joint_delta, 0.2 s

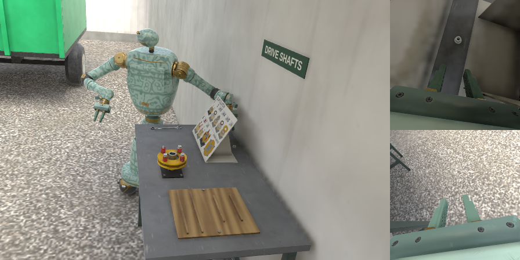R joints 38 56 -67 129 28 -83 -82, 455 -219 -15, 70 4 -71, 5 -100 0, 33. L joints -27 49 55 102 78 -83 -147, 336 690 76, 51 31 -80, 52 -86 0, 37. Torso joints 298. Base. Camera 2260 973 890, -88 -24 -40, -30 95 10

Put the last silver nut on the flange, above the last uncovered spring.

R500500500501500500500500 L541547453440495523495500 B500500500
